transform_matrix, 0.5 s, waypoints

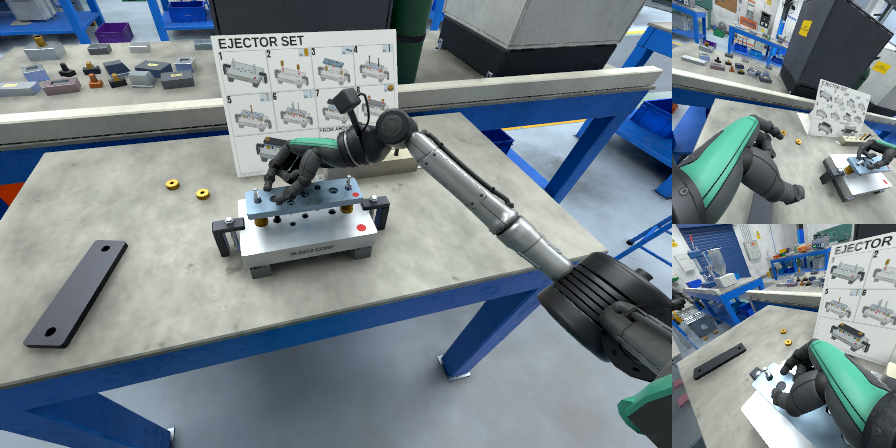R 550 -37 130, -29 70 -65, 92 38 0, 12, tips 16 29 123, 16 68 125, 6 43 72, -10 40 64, -21 39 58. L 517 327 231, 6 -84 -54, -100 -8 0, 54, tips 15 0 124, 15 -93 126, 6 -44 74, -10 -40 66, -22 -39 60. Base. Head -15 39. Camera 144 -22 479, 65 -20 -73, -26 -97 4
right matrix: -0.250 0.924 -0.289 0.550 0.604 0.382 0.699 -0.037 0.756 0.000 -0.654 0.130; gripper: 0.012; thumb: 0.016 0.029 0.123; index: 0.016 0.068 0.125; middle: 0.006 0.043 0.072; ring: -0.010 0.040 0.064; little: -0.021 0.039 0.058
left matrix: 0.043 -0.997 0.064 0.517 -0.540 -0.077 -0.838 0.327 0.841 0.002 -0.542 0.231; gripper: 0.054; thumb: 0.015 0.000 0.124; index: 0.015 -0.093 0.126; middle: 0.006 -0.044 0.074; ring: -0.010 -0.040 0.066; little: -0.022 -0.039 0.060
base: 0.000 0.000 0.000
head: -0.261 0.682

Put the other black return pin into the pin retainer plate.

right matrix: -0.137 0.978 -0.158 0.574 0.640 0.209 0.739 -0.089 0.756 0.000 -0.654 0.152; gripper: 0.013; thumb: 0.015 0.026 0.124; index: 0.015 0.067 0.125; middle: 0.006 0.043 0.074; little: -0.021 0.040 0.058
left matrix: 0.043 -0.997 0.064 0.517 -0.540 -0.077 -0.838 0.327 0.841 0.002 -0.541 0.231; thumb: 0.016 0.000 0.124; little: -0.021 -0.039 0.060
head: -0.261 0.680
